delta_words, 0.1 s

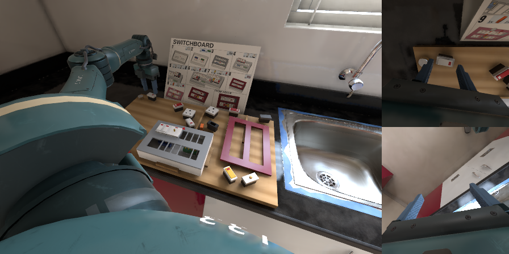R 635 168 -241, 0 100 0, -68 0 74, 110. L -200 392 684, 0 100 -1, 85 -1 -53, 55. Base. Head 47 43. Camera 469, 0 69 73, 100 0 0

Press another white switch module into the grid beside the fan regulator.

R right 0 L down 1 tipaway 0 B500500500 E499500
